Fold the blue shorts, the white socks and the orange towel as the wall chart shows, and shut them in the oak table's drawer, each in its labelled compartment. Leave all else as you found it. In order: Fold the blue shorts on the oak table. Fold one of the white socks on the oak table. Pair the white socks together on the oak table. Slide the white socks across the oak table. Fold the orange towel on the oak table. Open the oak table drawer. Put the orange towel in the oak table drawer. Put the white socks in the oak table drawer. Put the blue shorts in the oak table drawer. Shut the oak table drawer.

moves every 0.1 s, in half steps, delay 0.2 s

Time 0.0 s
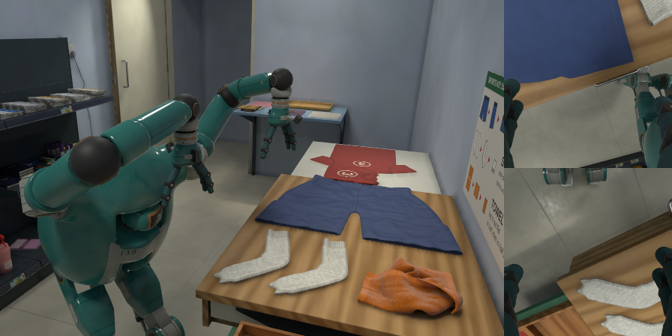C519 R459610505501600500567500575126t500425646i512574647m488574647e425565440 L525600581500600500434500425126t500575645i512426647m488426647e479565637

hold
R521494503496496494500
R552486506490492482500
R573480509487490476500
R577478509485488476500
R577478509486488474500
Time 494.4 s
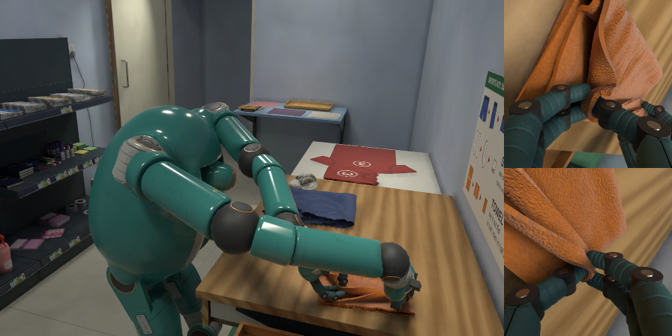C519 R592647454542571557542429557000t500491646i512506647m488504647e495589419 L554648457560577523571436528000t500506643i512495644m488495645e504588515

L499500497500502500500t500484491i500512494m500513494
L499498497t500496497i500502498m500502498
L499498497500502500500t500510501i500490501m500490501
L499496497t500514502i500486502m500486502
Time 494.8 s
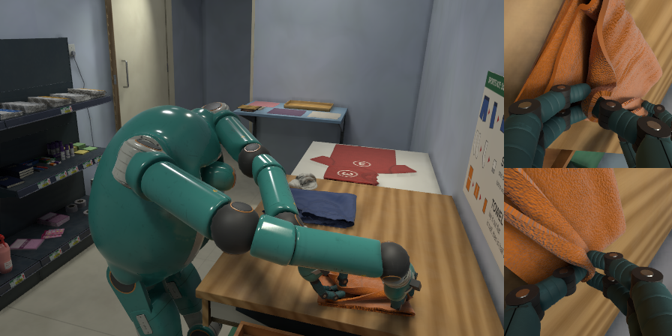C519 R592647453542571557542429557000t500491646i512506647m488504647e495589419 L554647457560577523571436528000t500507643i512495644m488495645e504588515

L498496499500502500500t500515502i500485502m500485502
Lt500508501i500492501m500492501
L502498501500502500500t500502501
L498498499
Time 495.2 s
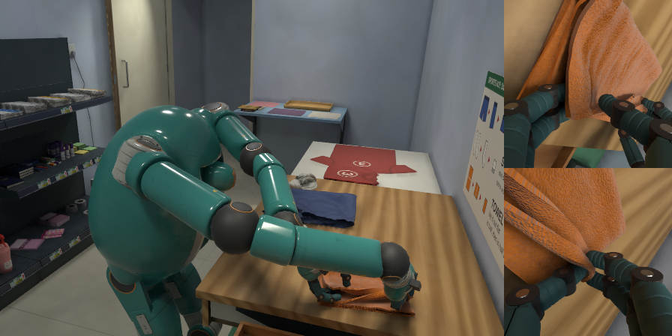C519 R592647453542571557542429557000t500491646i512506647m488504647e495589419 L554647456560577522572436527022t500521645i512481646m488481646e505588515

L494498499500502500500i500500501
L489500500500502500500
L487500501500502500500
L485500500502502501500
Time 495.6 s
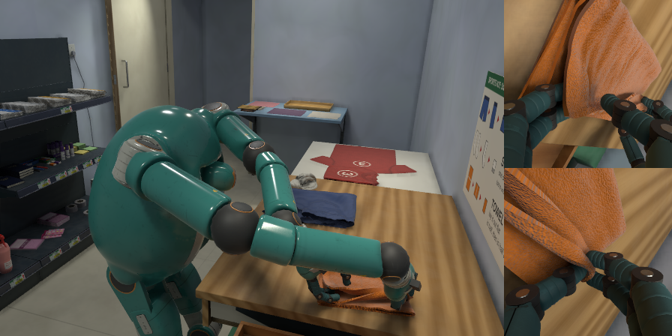C519 R592647453542571557542429557000t500491646i512506647m488504647e495589419 L553646456561577521572436526024t500521646i512480647m488480646e507587516

L487500499502502501500
L487500499500502500500
L487500501
L487500501500502500500
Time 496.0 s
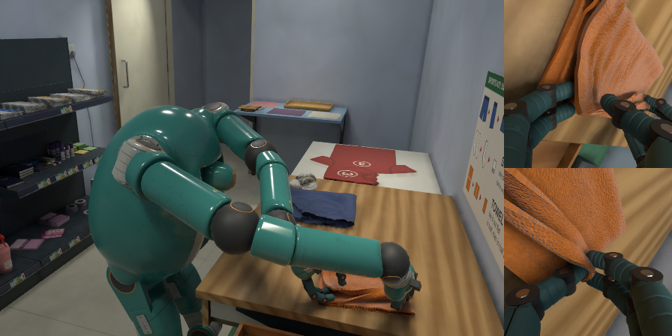C519 R592647453542571557542429557000t500491646i512506647m488504647e495589419 L550646456561576521573436524024t500521646i512480647m488480646e508586517

L486502498
L486500498500502500500
L483500499500502500500
L483500499500502500500
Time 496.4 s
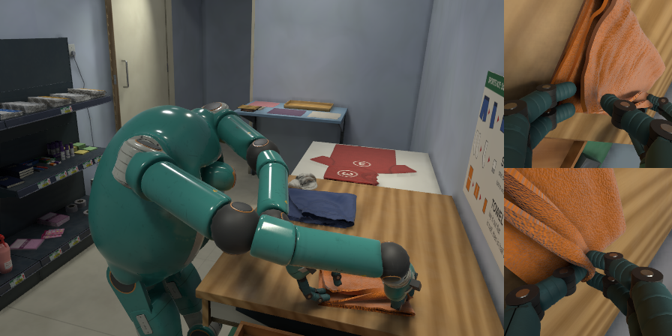C519 R592647453542571557542429557000t500491646i512506647m488504647e495589419 L547646456561576520573435524024t500521646i512480647m488480646e509585517

L481500498
L480498500500504500500
L480500500
L482500501
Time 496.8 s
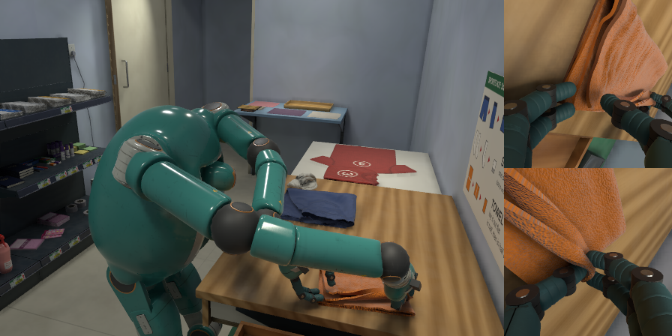C519 R592647453542571557542429557000t500491646i512506647m488504647e495589419 L543646455562576519573435522024t500521646i512480647m488480646e509585518

L481500498500502500500
L482496501
L486484507501504503500
L489470515500506504500e530468516
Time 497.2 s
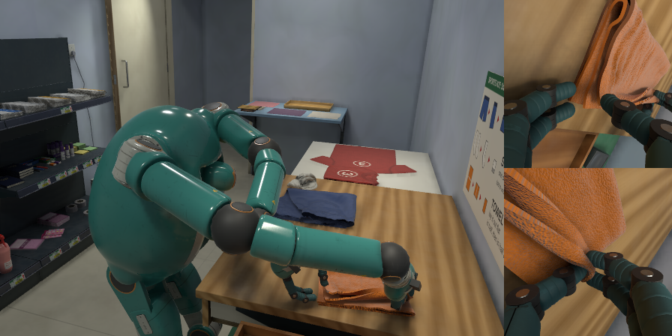C519 R592647453542571557542429557000t500491646i512506647m488504647e495589419 L539646455562576517573435521024t500521646i512480647m488480646e510584518

L489464519498506504500e535462520
L489464519499506502500e532466521
L487466518500506504500
L488466517500506504500
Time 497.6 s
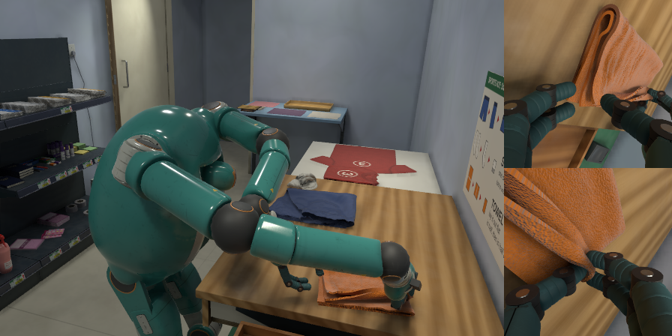C519 R592647454542571557542429557000t500491646i512506647m488504647e495589419 L536640458561578514575437518024t500521646i512480647m488480646e515579521

L493478510
hold
hold
hold
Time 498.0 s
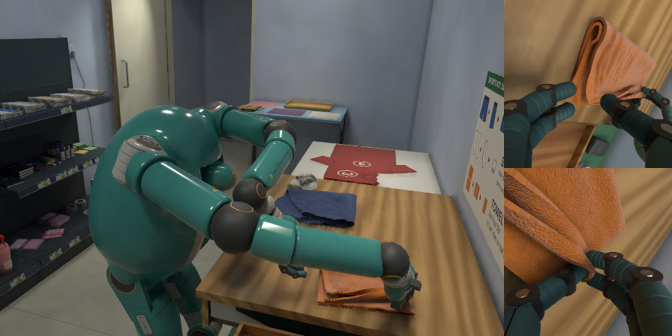C519 R592647454542571557542429557000t500491646i512506647m488504647e495589419 L534634461560579512577439516024t500521646i512480647m488480646e521574525

R500498500t500525485i500480489
R499496497t500517490i500488493m500489493
R499496497t500500497i500504498m500505498
R499496497t500488500i500515500m500516500
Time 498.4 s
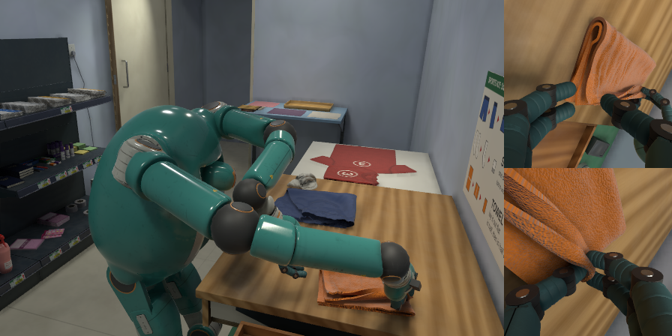C519 R592647453542571557542429557000t500491645i512506647m488504647e495589419 L535634461560579512577439516024t500521646i512480647m488480646e521574525

R500494500t500485501i500516501m500518501
R500494500t500486502i500514501m500514501
R499496497t500495500i500506500m500506500
R499496497i500501500m500501500
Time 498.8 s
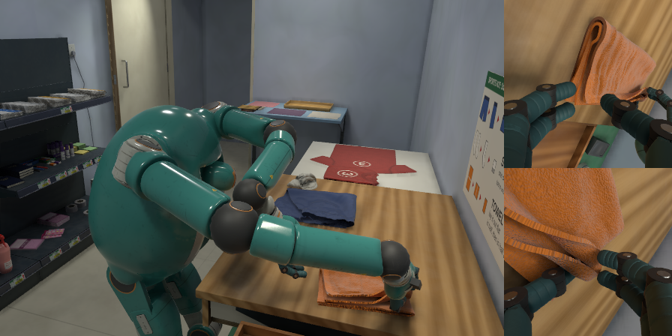C519 R592646453542571557542429557023t500479645i512519647m488519647e494589419 L535634461560579512577439516024t500521646i512480647m488480646e520574525

R499496497t500501500
R499496497i500499500
R497496492
R495498487
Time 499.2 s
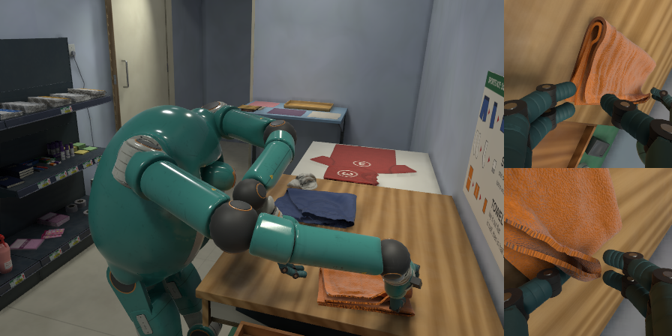C519 R592645453542571557542429557029t500476645i512523647m488522647e494588419 L535634461560579512577439516024t500521646i512480647m488480646e520574525

R494500484
R494500484
R494498484
R494498484
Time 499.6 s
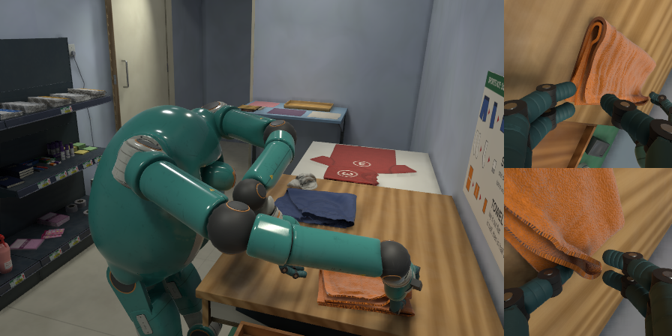C519 R591644450542571557542429557029t500477646i512522647m488522647e493588418 L535634461560579512577439516024t500521646i512480647m488480646e520574525

R494500484
R494500484
R492496483
R489494480
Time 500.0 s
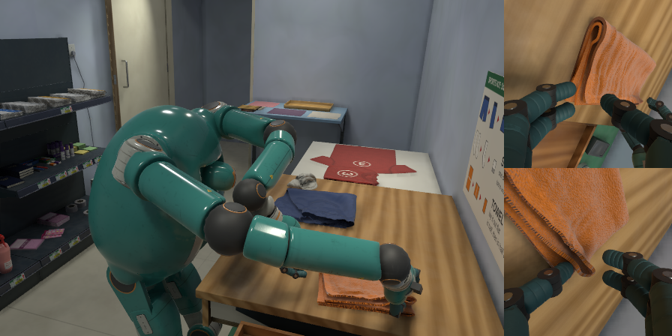C519 R590644446542571557542429557029t500477646i512522647m488522647e492588416 L535634461560579512577439516024t500521646i512480647m488480646e520574525

R488494477
R488496477
R488494477
R489492482
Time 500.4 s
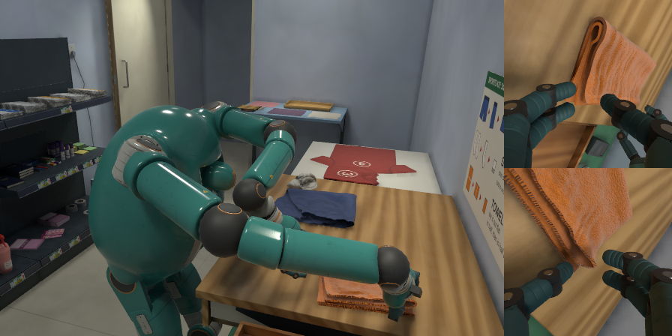C519 R588643442542571557542429557029t500477646i512522647m488522647e490588415 L535634461560579512577439516024t500521646i512480647m488480646e520574525

R485480489497502501500e483476484
R480468495497504503500
R478460499497506503500
R479460502497506503500
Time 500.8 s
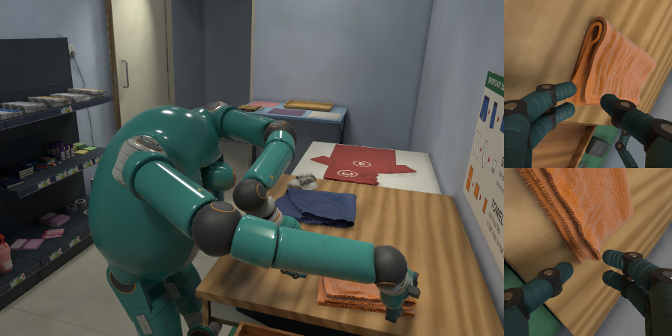C519 R585640439543571555543430557029t500477646i512522647m488522647e487586412 L535634461560579512577439516024t500521646i512480647m488480646e521574525

R480460500497506503500
R480462500498506504500
R487478501499504502500
R496492500
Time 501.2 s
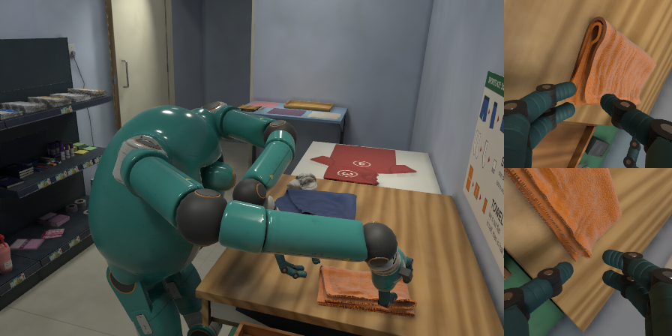C519 R580631438544574552547432557029t500477646i512522647m488522647e481578407 L535634461560579512577439516024t500521646i512480647m488480646e521574525

hold
hold
R496502514489492504500t500496500i500504500m500504500 L515490524501504498500t500504500i500496500m500496500
R492506527477484507500t500488500i500512500m500512500 L531480549500508496500t500512500i500487500m500488500
